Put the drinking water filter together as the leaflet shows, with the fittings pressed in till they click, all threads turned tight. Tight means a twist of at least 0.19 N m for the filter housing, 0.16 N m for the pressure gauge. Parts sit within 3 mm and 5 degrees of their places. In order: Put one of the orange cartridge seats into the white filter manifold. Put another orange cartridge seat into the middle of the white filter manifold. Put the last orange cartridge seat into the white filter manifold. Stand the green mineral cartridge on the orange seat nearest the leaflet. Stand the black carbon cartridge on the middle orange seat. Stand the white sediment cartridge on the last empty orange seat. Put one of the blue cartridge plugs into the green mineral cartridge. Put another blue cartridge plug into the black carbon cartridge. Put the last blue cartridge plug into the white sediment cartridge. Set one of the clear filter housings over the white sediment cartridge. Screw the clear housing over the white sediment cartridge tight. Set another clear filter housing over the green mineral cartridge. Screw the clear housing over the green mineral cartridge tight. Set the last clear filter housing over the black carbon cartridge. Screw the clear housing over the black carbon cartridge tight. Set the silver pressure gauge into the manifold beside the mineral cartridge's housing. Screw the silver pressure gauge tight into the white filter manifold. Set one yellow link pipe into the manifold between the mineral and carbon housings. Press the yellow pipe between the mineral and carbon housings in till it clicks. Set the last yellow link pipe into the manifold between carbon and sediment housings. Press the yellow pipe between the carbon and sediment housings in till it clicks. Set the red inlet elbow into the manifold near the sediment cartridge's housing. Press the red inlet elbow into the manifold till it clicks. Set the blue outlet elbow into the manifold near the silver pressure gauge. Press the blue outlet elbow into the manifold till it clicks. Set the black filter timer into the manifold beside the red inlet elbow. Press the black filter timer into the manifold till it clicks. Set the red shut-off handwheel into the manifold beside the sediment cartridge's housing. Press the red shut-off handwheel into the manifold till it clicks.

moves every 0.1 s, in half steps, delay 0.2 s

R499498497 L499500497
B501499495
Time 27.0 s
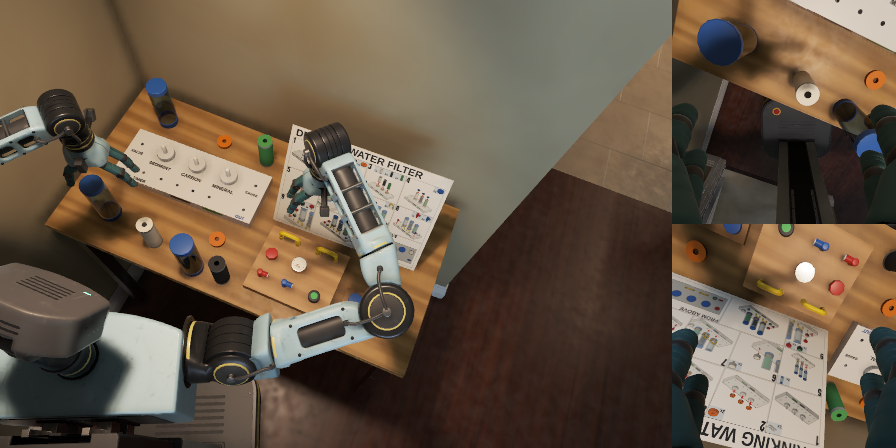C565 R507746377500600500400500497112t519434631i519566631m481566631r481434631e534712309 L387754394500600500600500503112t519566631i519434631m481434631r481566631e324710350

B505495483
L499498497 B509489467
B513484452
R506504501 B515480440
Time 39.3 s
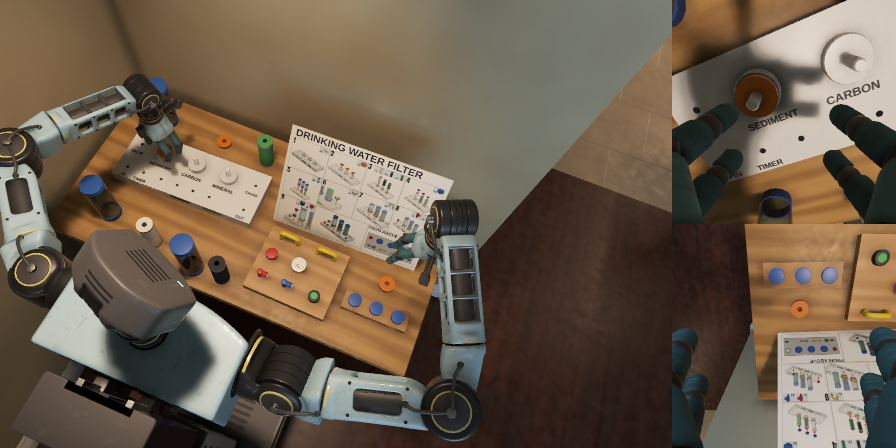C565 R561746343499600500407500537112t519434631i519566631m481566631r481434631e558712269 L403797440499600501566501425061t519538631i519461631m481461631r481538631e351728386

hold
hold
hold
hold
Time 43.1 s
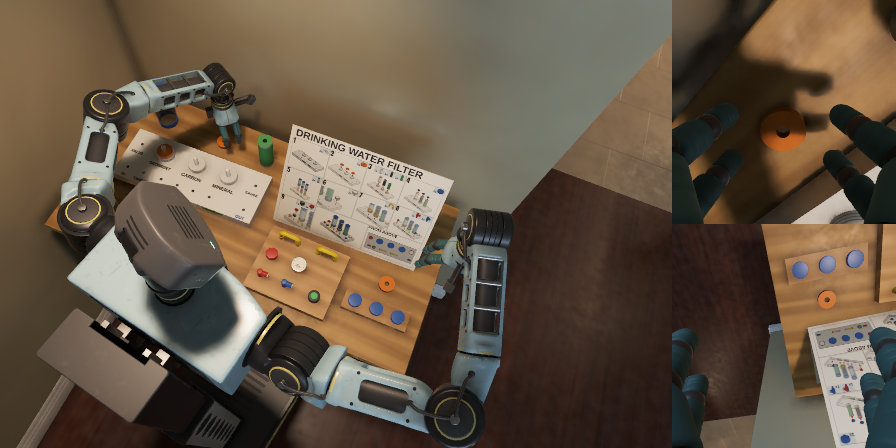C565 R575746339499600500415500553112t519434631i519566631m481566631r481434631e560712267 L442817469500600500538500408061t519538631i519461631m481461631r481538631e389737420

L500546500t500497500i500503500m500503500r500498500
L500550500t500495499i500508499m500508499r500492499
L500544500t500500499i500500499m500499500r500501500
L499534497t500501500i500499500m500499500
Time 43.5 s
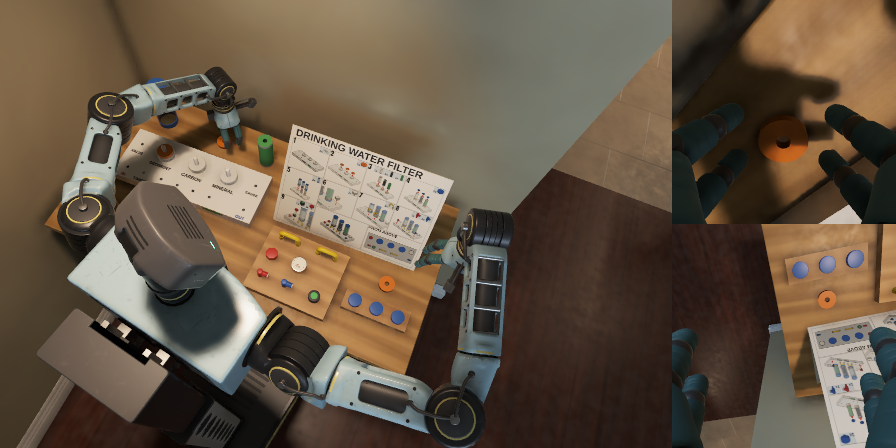C565 R575746339499600500415500553112t519434631i519566631m481566631r481434631e560712267 L442823470500600500538500408052t519534631i519466631m481466631r481534631e391740419

hold
hold
L498504499
Lm500499500
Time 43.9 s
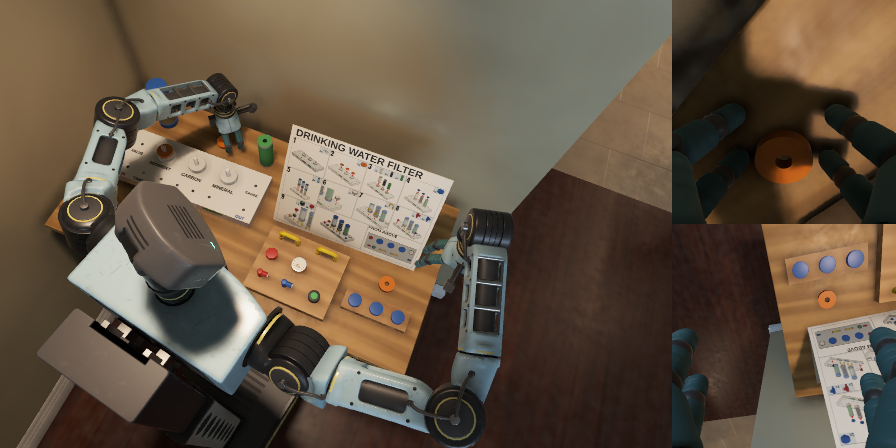C565 R575746339499600500415500553112t519434631i519566631m481566631r481434631e560712267 L442827470500600500538500408053t519535631i519466631m481466631r481535631e393742419

hold
Li500498500
L498502499
L498500499m500498500
L498498499
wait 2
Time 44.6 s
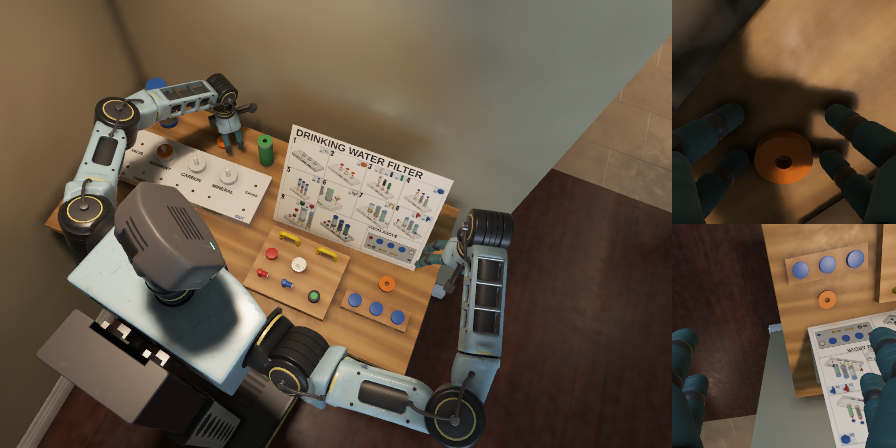C565 R575746339499600500415500553112t519434631i519566631m481566631r481434631e560712267 L442827470500600500538500408054t519535631i519465631m481465631r481535631e393742419

Lm500500501
Lm500501500
Lm500501500
Lm500506500r500494500
Lm500504501r500497501
Lm500508499r500492499
Lm500506500r500492499
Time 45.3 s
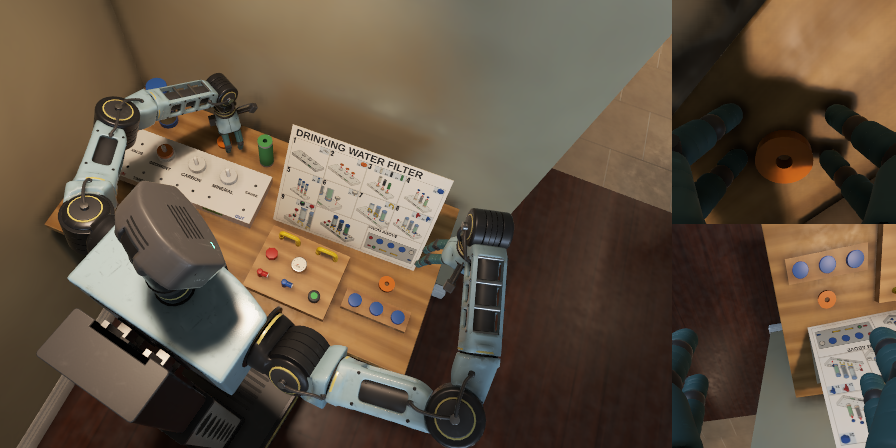C565 R575746339499600500415500553112t519434631i519566631m481566631r481434631e560712267 L442827470500600500538500408055t519535631i519464631m481467631r481532631e393742419

Lr500492499
Lm500508499r500492499
Lr500492498
hold
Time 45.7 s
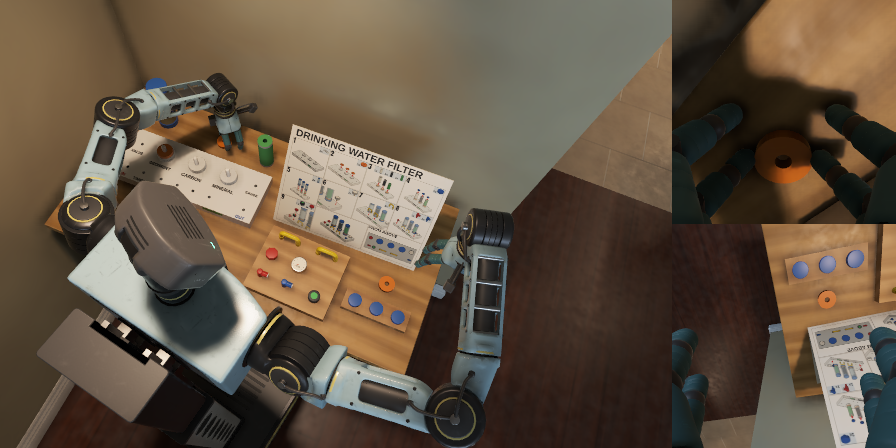C565 R575746339499600500415500553112t519434631i519566631m481566631r481434631e560712267 L442827470500600500538500408055t519535631i519464631m481471631r481527631e393742419

hold
hold
hold
L496480498
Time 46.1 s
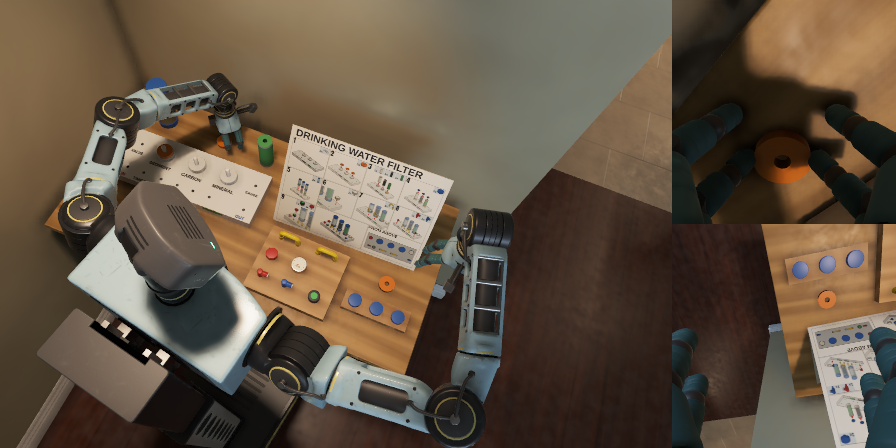C565 R575746339499600500415500553112t519434631i519566631m481566631r481434631e560712267 L442827470500600500538500408055t519535631i519464631m481471631r481526630e393742419

L497458497
L494426493
L489404484500504500500
L476396459500510500500
L462400431500516500500
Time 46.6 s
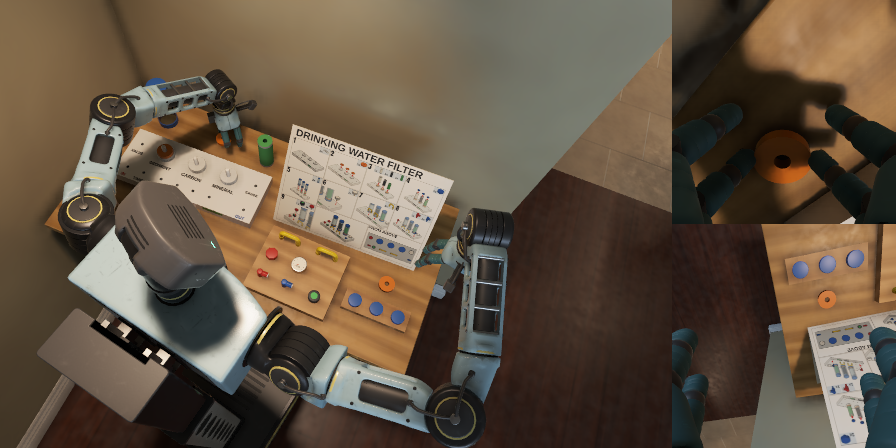C565 R575746339499600500415500553112t519434631i519566631m481566631r481434631e560712267 L442818469500600500538500407055t519535631i519464631m481471631r481526630e388737419

L446412407500520500500e392452473
L437424393497524501500
L435436387497526501500
L438452391497524501500
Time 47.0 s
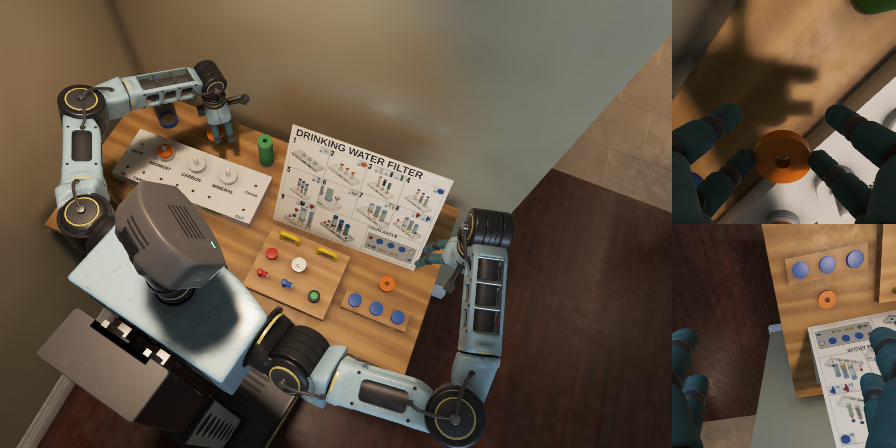C565 R575746339499600500415500553112t519434631i519566631m481566631r481434631e560712267 L436804459500600501530501405055t519535631i519464631m481471631r481526630e372730416

L454486419497518501500
L473518451
L487528479
L497520492
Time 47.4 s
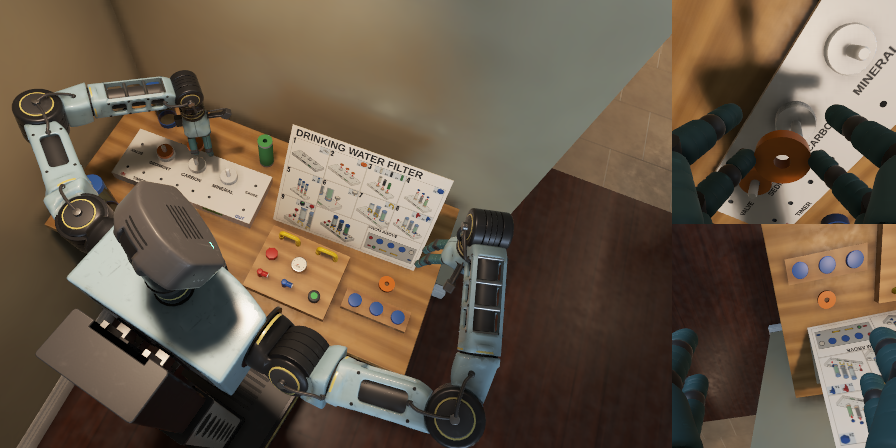C565 R575746339499600500415500553112t519434631i519566631m481566631r481434631e560712267 L427799443500600501517501402055t519535631i519464631m481471631r481526630e359728409

hold
hold
hold
hold
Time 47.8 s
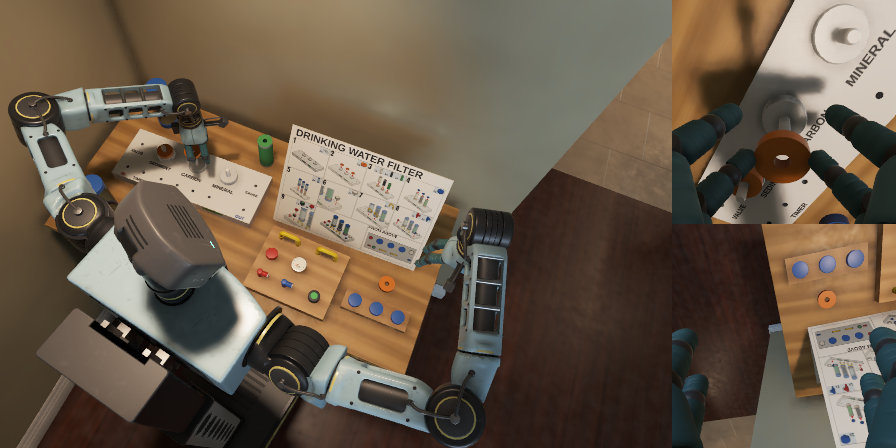C565 R575746339499600500415500553112t519434631i519566631m481566631r481434631e560712267 L426801442500600500517500401055t519535631i519464631m481471631r481526630e359729409

hold
hold
hold
L501500498
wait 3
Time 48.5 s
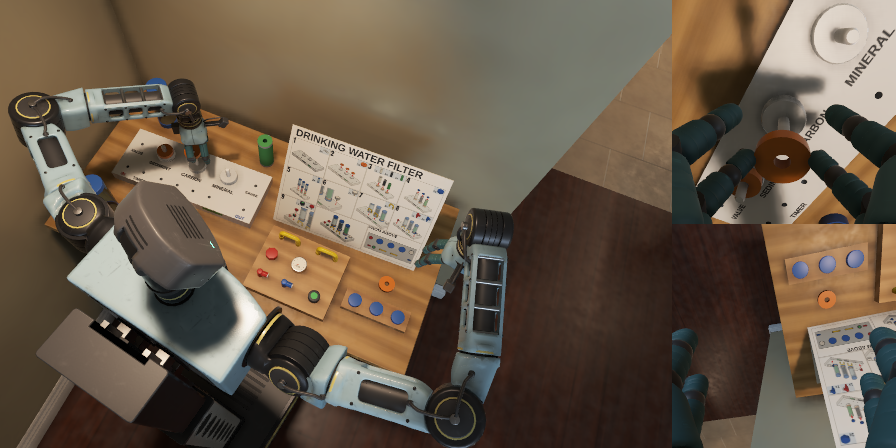C565 R575746339499600500415500553112t519434631i519566631m481566631r481434631e560712267 L427801442500600500517500401055t519535631i519464631m481471631r481526630e359729410

L498514499
L499528497
L499536497502500501500
L499538497
L498542499
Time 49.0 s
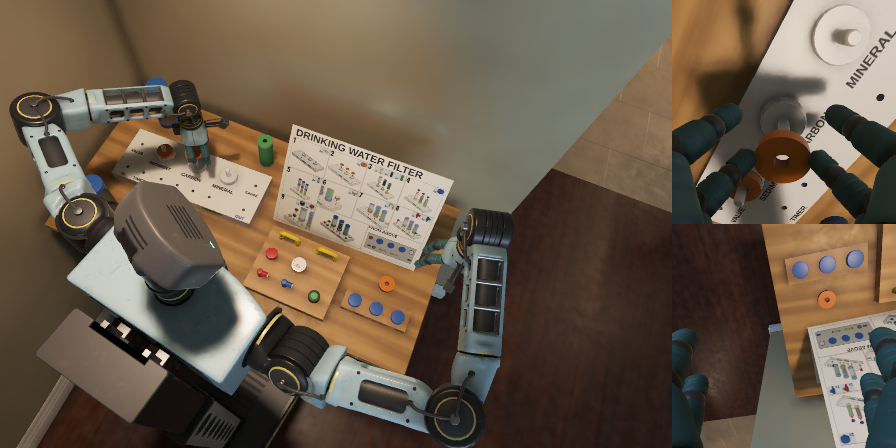C565 R575746339499600500415500553112t519434631i519566631m481566631r481434631e560712267 L427805442500600500517500401055t519535631i519464631m481471631r481526630e360730410

L498546499
L498544499
L499536497
L498522499
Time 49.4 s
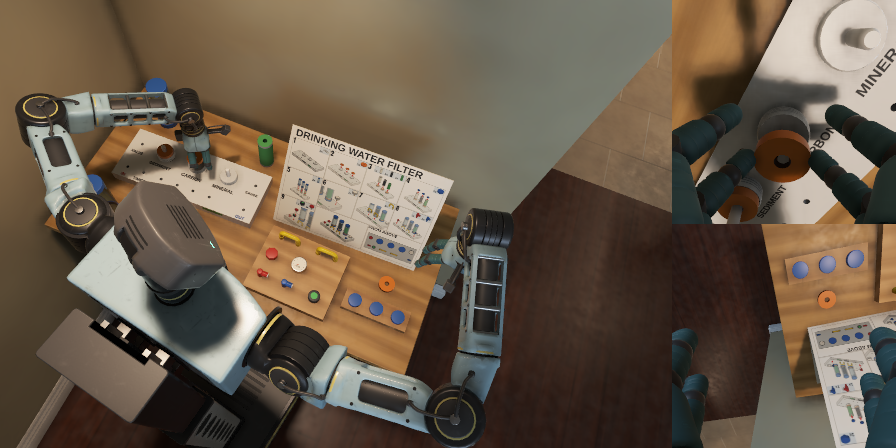C565 R575746339499600500415500553112t519434631i519566631m481566631r481434631e560712267 L427811442499600501517501401055t519535631i519464631m481472631r481526630e361732411

L498510499
hold
hold
R495512502500486500500t500506500i500494500m500494500r500506500 Lm500505499r500495499
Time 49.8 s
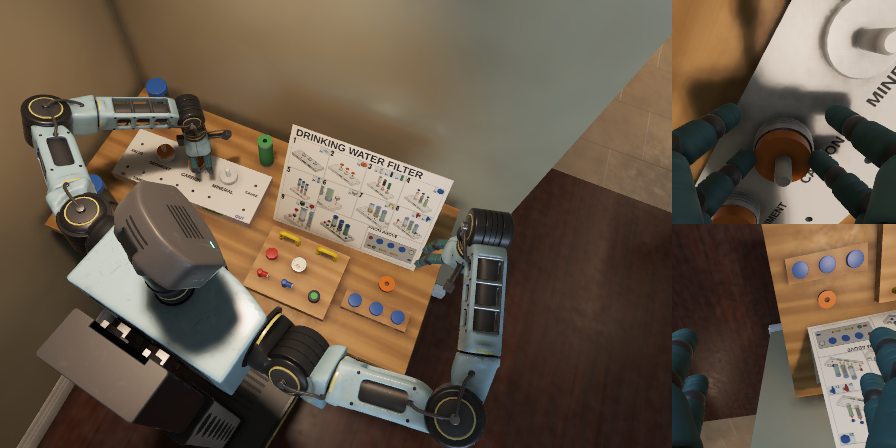C565 R575746339499600500415500553112t519434631i519566631m481566631r481434631e560712267 L427815442499600501517501401055t519535631i519464631m481472631r481526630e362733411

R492528508500472500500t500512500i500488500m500488500r500512500e505516504 Lm500502500r500498500
R487552514500448500500t500512500e508526508 Lt500501500i500499500m500499500r500501500e502494501
R482572521500428500500t500511500i500489500m500489500r500511500 Lt500504500i500496500m500497500r500503500
R478588525500412500500t500511500i500489500m500489500r500511500 Lm500495500r500504500
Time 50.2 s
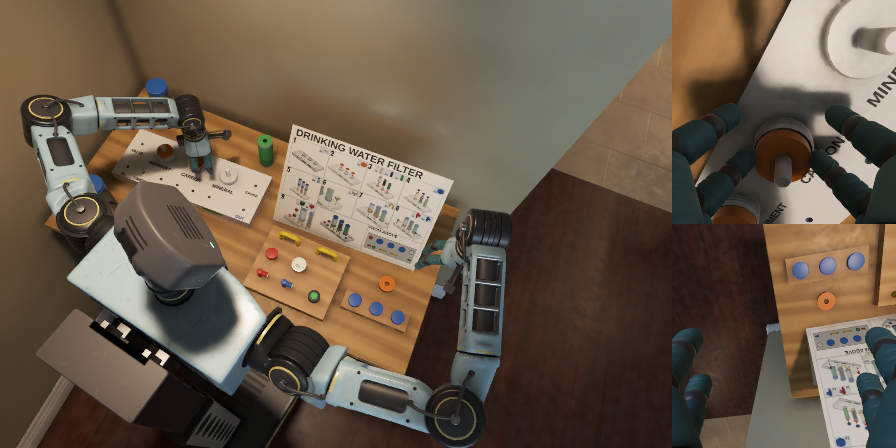C565 R574749340499600500411500545099t519443631i519558632m481558632r481442632e560714267 L427815442499600501517501401055t519535631i519464631m481471631r481527631e362733411

R477594527500406500500t500511500i500489500m500489500r500511500 L499496497t500502500i500499500m500496500
R477596527503404499500t500511500i500489500m500489500r500511500e508522512 L499478497m500492500r500508500
R477596527503402499500t500510500i500490500m500490500r500511500e509522519 L502456496m500494500r500508500
R477598527502402501500t500504500i500491500m500491500r500509500 L509422484501502498500
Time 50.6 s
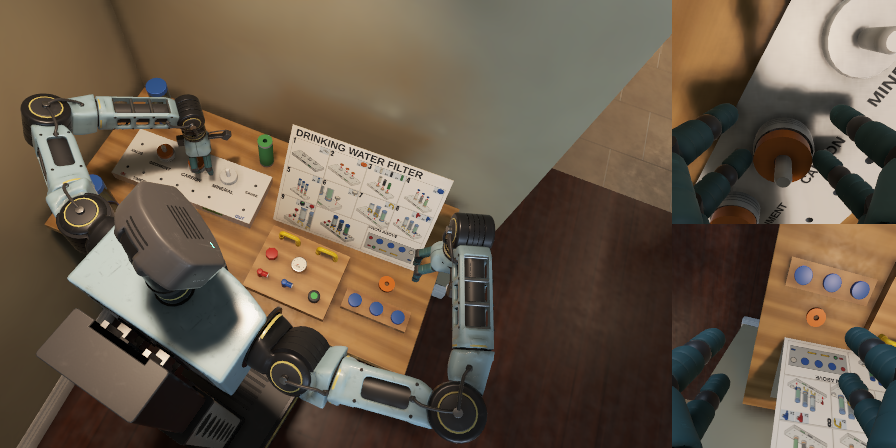C565 R571763344499600499400499499074t519456631i519546632m481546632r481454632e562717269 L427815442499600501517501401061t519539631i519461631m481467631r481530631e362732411

R477598527502402501500t500504500i500496500m500496500r500504500 L521398467500506500500
R477598527502402501500i500496500m500496500r500503500 L537390444500510500500
R477596527503402499500t500508499i500490499m500490499r500510499 L549392427500512500500
R477598527503402499500t500501499i500499499m500499499r500501499 L559398414498512499500r500501501
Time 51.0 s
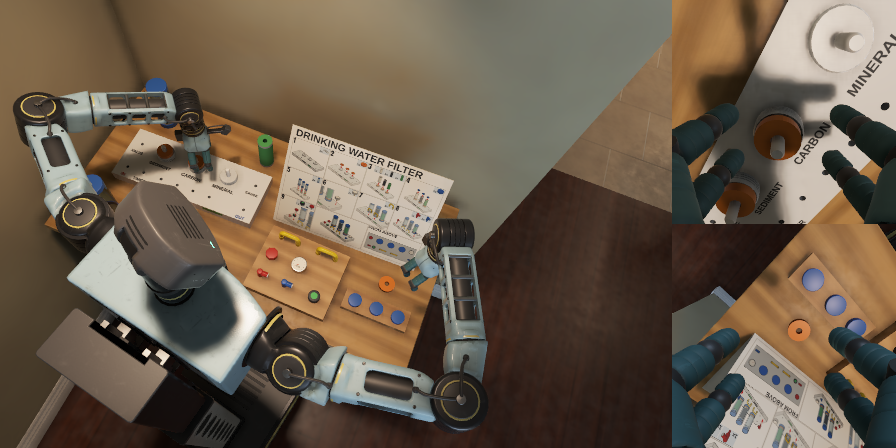C565 R568779349499600499415499447058t519463631i519537632m481537632r481463632e563720273 L429802439500600501515501401060t519538631i519462631m481462631r481537630e360728410

R477596527503402499500t500499500i500500499m500500499r500500499 L561400409497514501500
R477598527500402500500t500497500i500503500m500503500r500497500 L562402407497514501500
R477598527500402500500 L563402405497516501500e549458523
R479596528503402499500 L563402405497516501500
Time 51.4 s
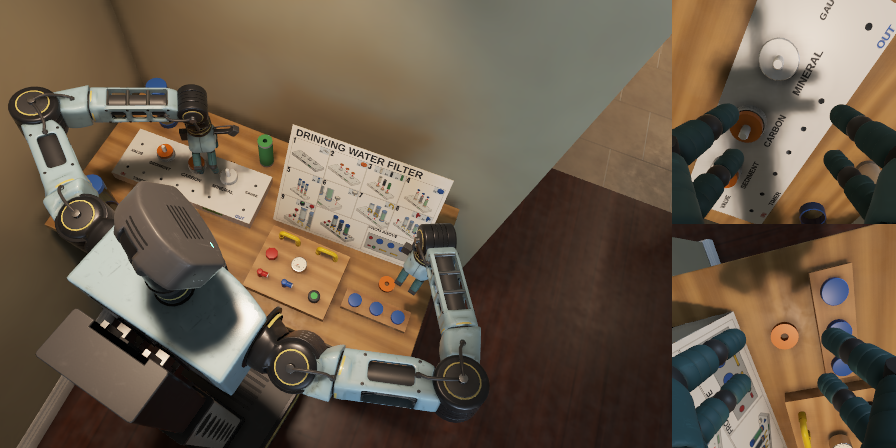C565 R565795353500600499455499411053t519465631i519534631m481534631r481466631e565721280 L438786426500600501508501400060t519538631i519462631m481462631r481538631e363724412

R480594526503408499500e505532550 L563402405497516501500
R484580522503430499500e503534545 L563402403498514499500
R488566512503454499500 L564402406498514499500
R493542506503476499500 L563402405498514499500
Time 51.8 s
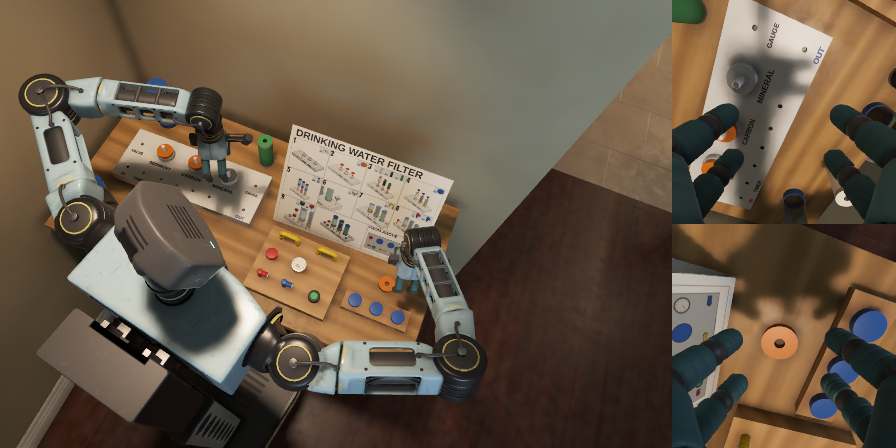C565 R561812358500600499511499401054t519465631i519535631m481535631r481465631e566725289 L449768410500600501499501400060t519538631i519462631m481462631r481538631e373717415

L561410409497514501500
L548438425497512501500
R498500499500500500500 L535472443
L519494467498506499500
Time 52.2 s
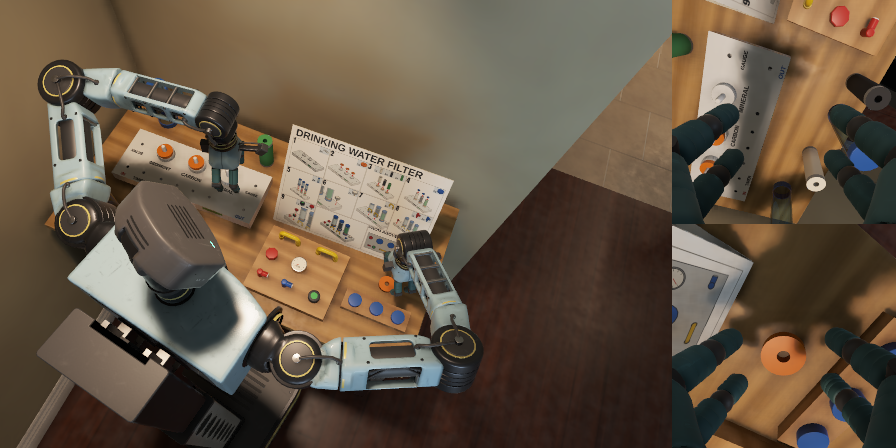C565 R561817359500600500522500402054t519465631i519535631m481535631r481465631e566727291 L458755397500600501492501400060t519538631i519462631m481462631r481538631e386708417

hold
hold
hold
hold
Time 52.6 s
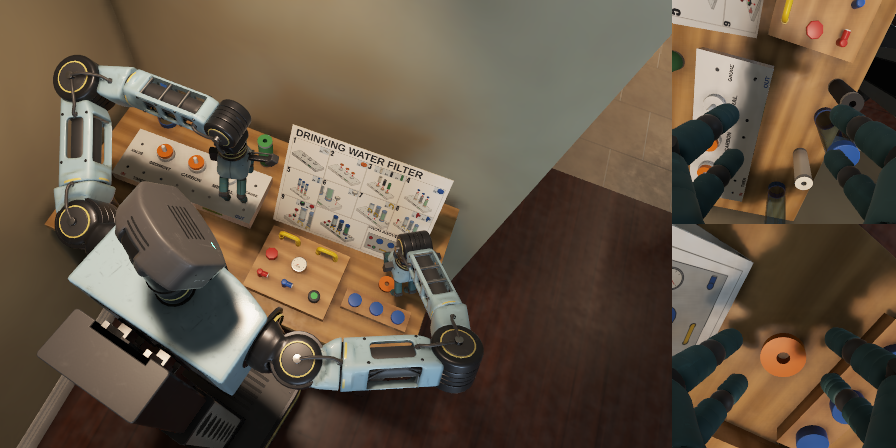C565 R561817359500600500521500402054t519465631i519535631m481535631r481465631e566727291 L462753391500600500489500401060t519538631i519462631m481462631r481538631e390707417

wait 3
R496498498
hold
hold
R499498497
hold
hold
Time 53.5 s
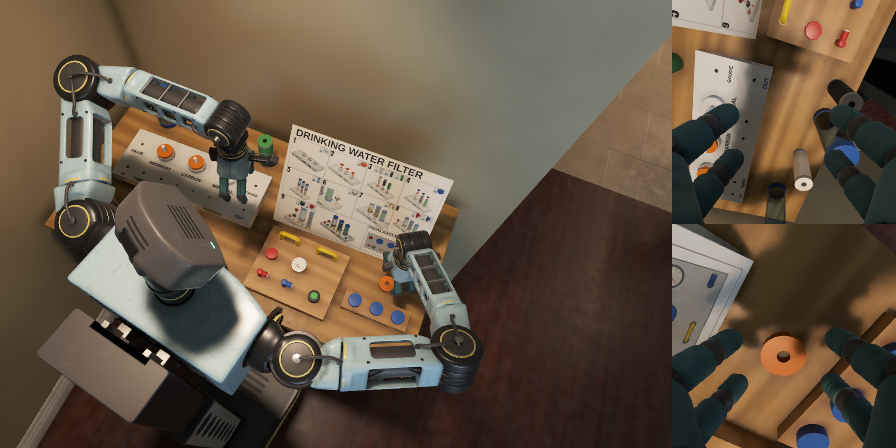C565 R560817359500600500521500402054t519465631i519535631m481535631r481465631e566727291 L462753391500600500489500401060t519538631i519462631m481462631r481538631e390707417

R498512499
R497528501
R497544501
R499548502
R498544499
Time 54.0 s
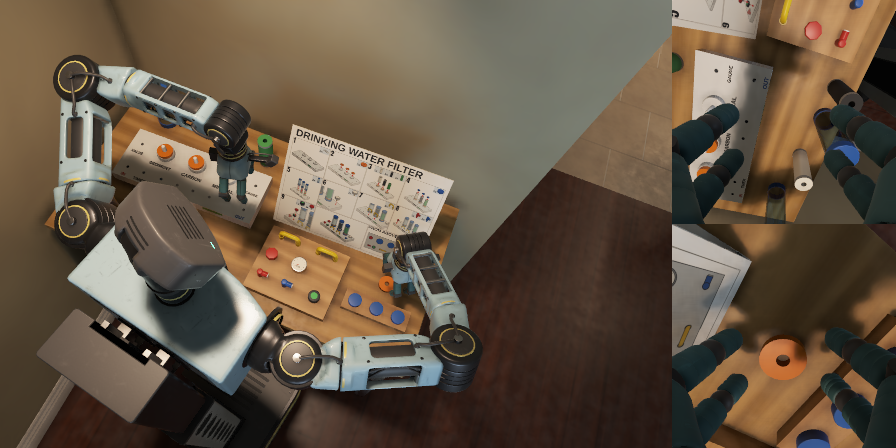C565 R560822359500600500521500402054t519465631i519535631m481535631r481465631e566729292 L462753391500600500489500401060t519538631i519462631m481462631r481538631e390707417

R498532499
R498520499
hold
R498502499
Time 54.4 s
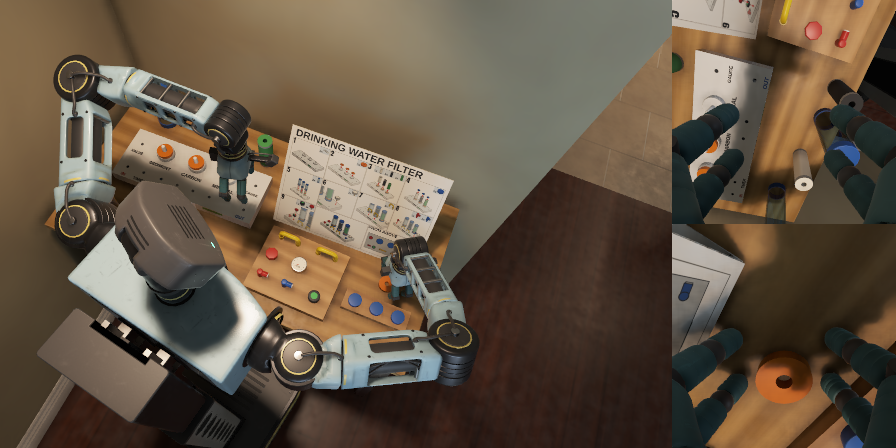C565 R560827360500600500521500402054t519465631i519535631m481535631r481465631e565731295 L462753391500600500489500401060t519538631i519462631m481462631r481538631e390707417

hold
hold
R498498499
R498496499
Rm500499500
L498498499
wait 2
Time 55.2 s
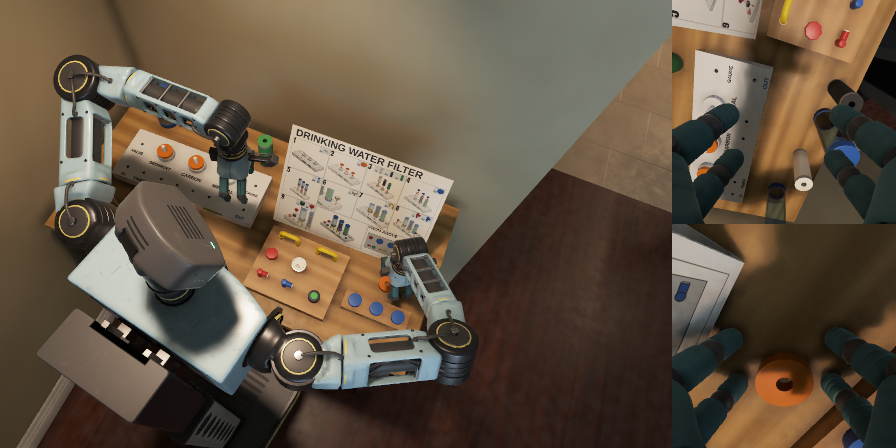C565 R560827360500600500521500402054t519465631i519535631m481535631r481465631e565731295 L462753391500600500489500401060t519538631i519462631m481462631r481538631e390707417

hold
Rm500494500r500506500
Rm500497501r500503501
Rm500492499r500508499
Rm500492499r500508499
Rm500492499r500508499
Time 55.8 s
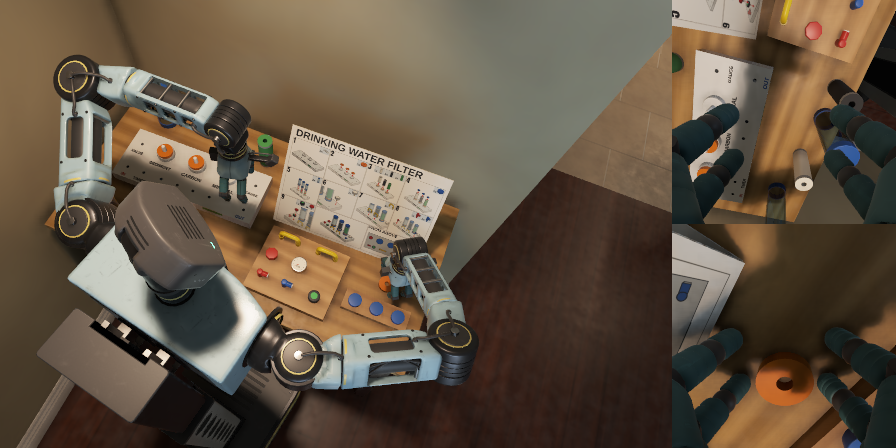C565 R560827360500600500521500402054t519465631i519535631m481532631r481468631e565731295 L462753391500600500489500401060t519538631i519462631m481462631r481538631e390707417

Rm500492498r500508498
Rm500492498
Rr500508498
hold
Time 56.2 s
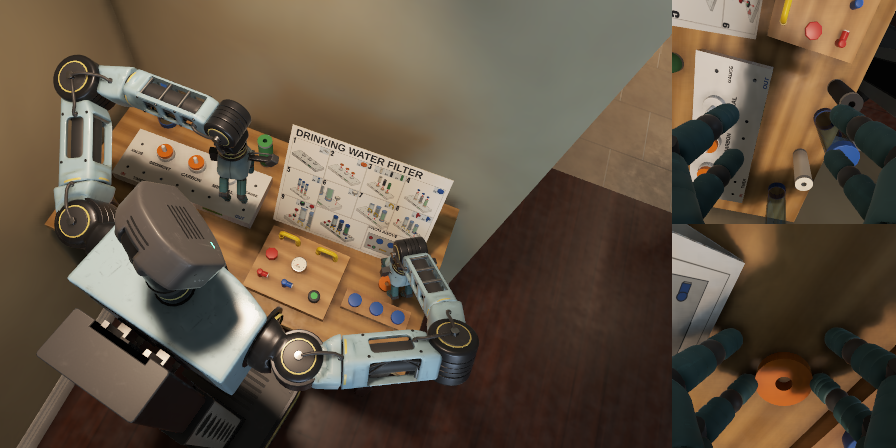C565 R560827360500600500521500402054t519465631i519535631m481527631r481473631e565731295 L462753391500600500489500401060t519538631i519462631m481462631r481538631e390707417

Rm500493499
hold
hold
R498482499
R498464499
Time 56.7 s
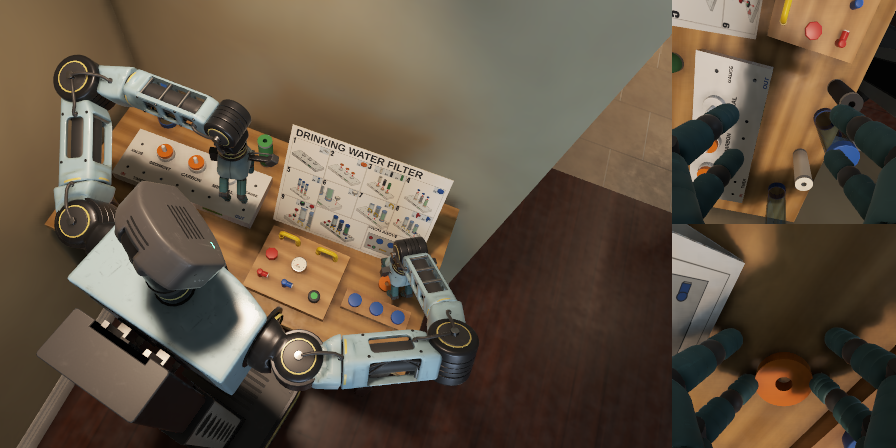C565 R560827360500600500521500402054t519465631i519535631m481527631r481473630e565731295 L462753391500600500489500401060t519538631i519462631m481462631r481538631e390707417

R494438499
R482422501
R455416509500502500500
R425420518500504500500
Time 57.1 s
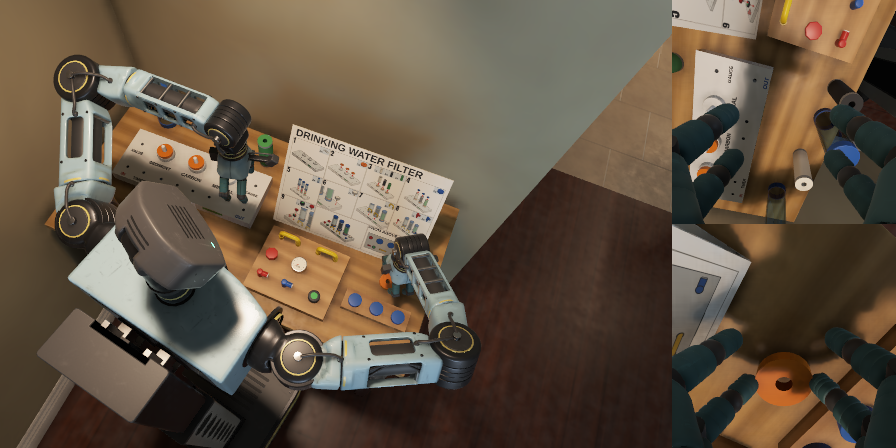C565 R560819360500600500521500402054t519465631i519535631m481527631r481473630e566729292 L462753391500600500489500401060t519538631i519462631m481462631r481538631e390707417

R404426522500506500500e497470527
R392432523
R389432524499506502500
R388434524499506502500
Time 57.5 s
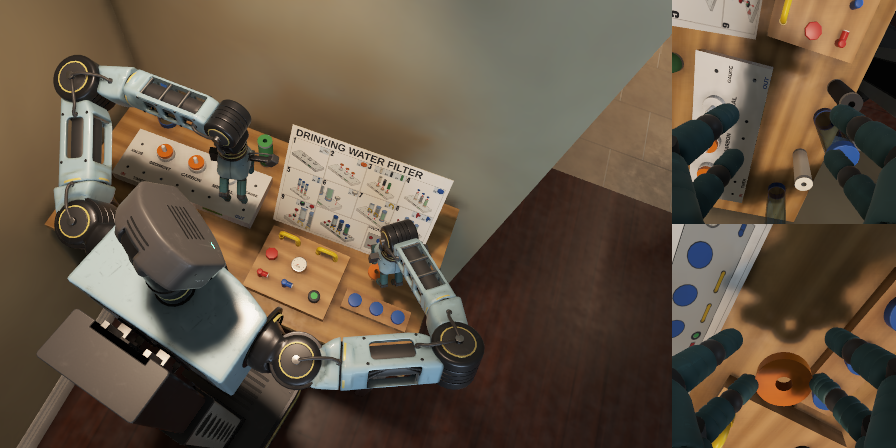C565 R547807363501600501519500402054t519465631i519535631m481527631r481473630e565724294 L462753391500600500489500401060t519538631i519462631m481462631r481538631e390707417

R389436524499506502500
R397442523500506500500
R419466517
R443492510
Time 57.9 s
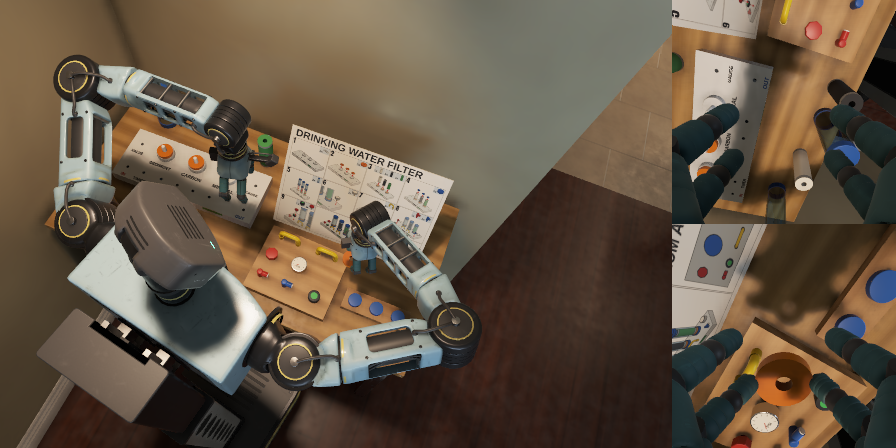C565 R529797367500600500516500401054t519465631i519535631m481527631r481473630e564720302 L462753391500600500489500401060t519538631i519462631m481462631r481538631e390707417

R467508505499502502500
hold
hold
hold
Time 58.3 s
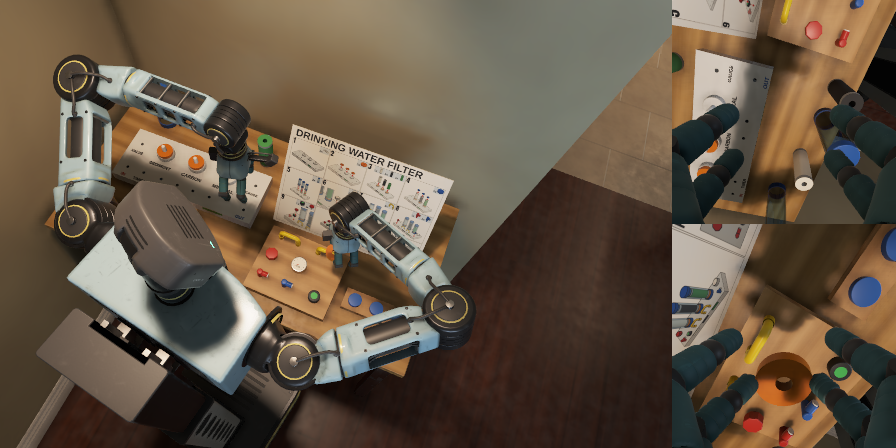C565 R522796369500600500514500401054t519465631i519535631m481527631r481473630e563719308 L462753392500600500489500401060t519538631i519462631m481462631r481538631e390707417

hold
B500500503
B500500511
B500500523
B500500536
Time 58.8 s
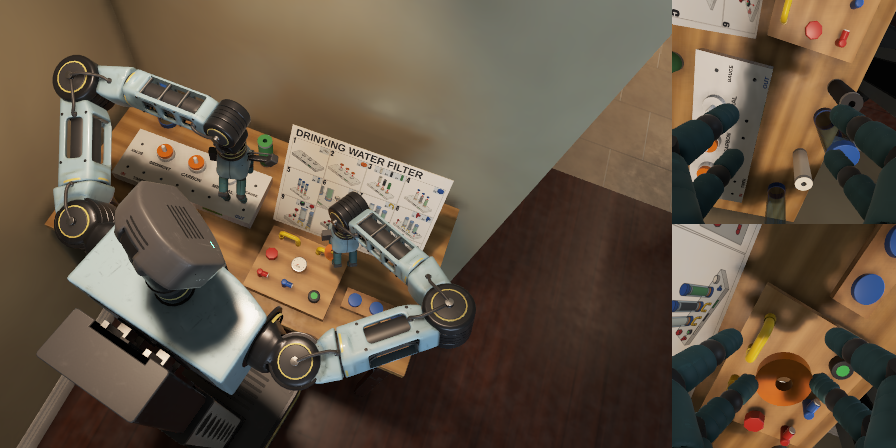C565 R521796371500600500516500401054t519465631i519535631m481527631r481473630e563719309 L460753392500600500491500400060t519538631i519462631m481462631r481538631e389707416

B500500547
B500500557
B500500566
B500500572
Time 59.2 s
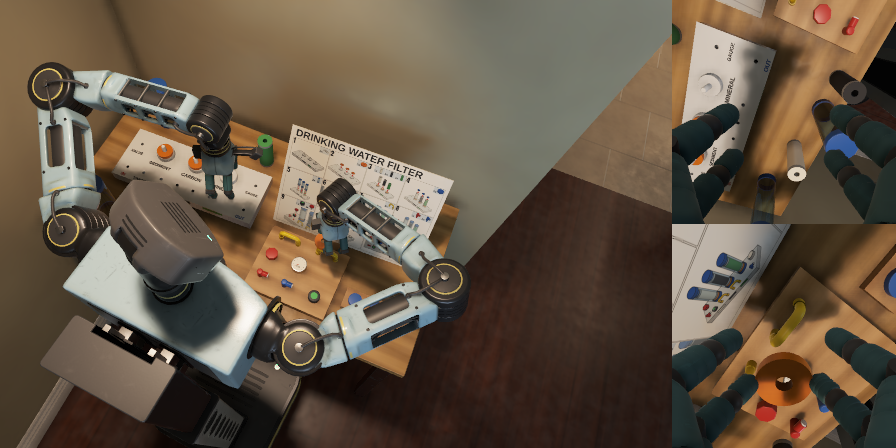C565 R510796382500600500530500405054t519465631i519535631m481527631r481473630e561719325 L447753394500600500505500400060t519538631i519462631m481462631r481538631e375707409

B500499577
B500499579
B500500580
B500500578
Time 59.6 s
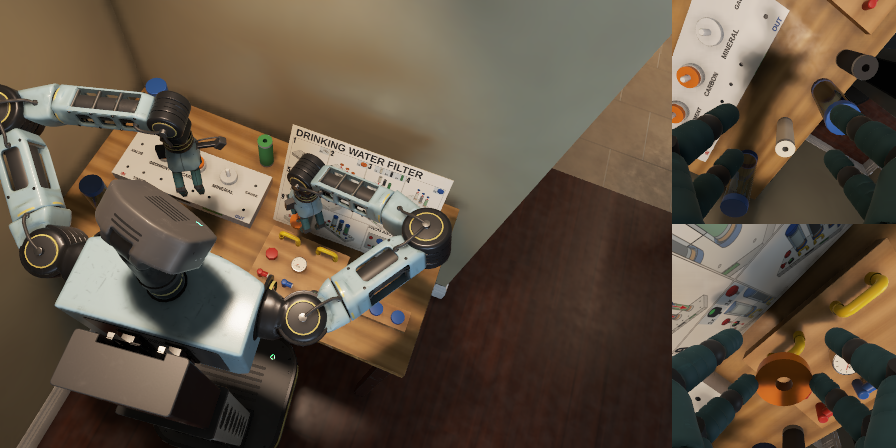C565 R494796395500600500548500413054t519465631i519535631m481527631r481473630e554719352 L430753394500600500525500403060t519538631i519462631m481462631r481538631e354707393

B500500574
B500500568
B500500560
B500500551
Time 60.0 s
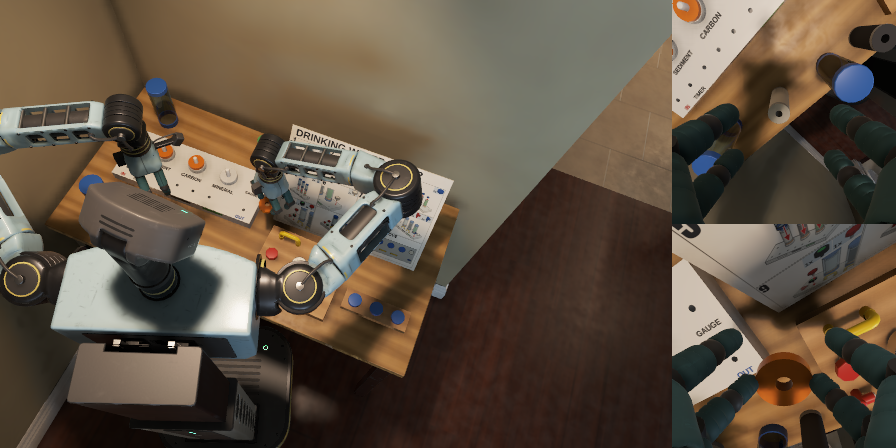C565 R473796405500600500566500425054t519465631i519535631m481527631r481473630e541719376 L410753391500600500545500411060t519538631i519462631m481462631r481538631e337707373

B500500540
B500500529
B500500516
hold
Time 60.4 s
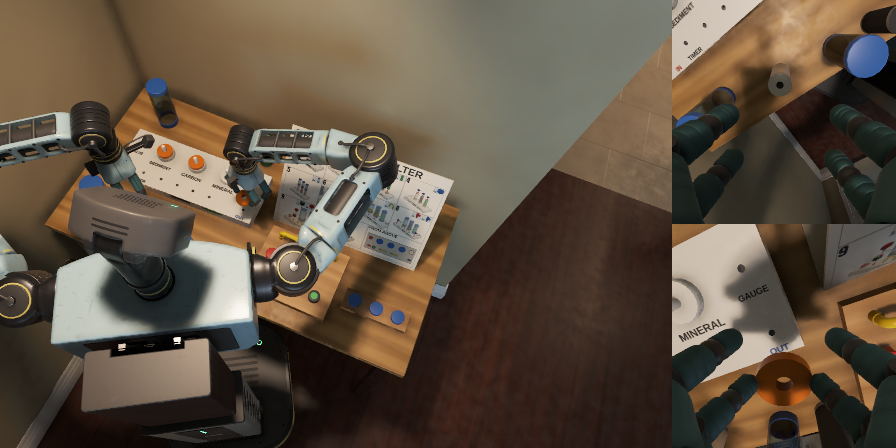C565 R461796409500600500575500434054t519465631i519535631m481527631r481473630e531719389 L400753386500600500556500417060t519538631i519462631m481462631r481538631e329707359

hold
hold
hold
hold
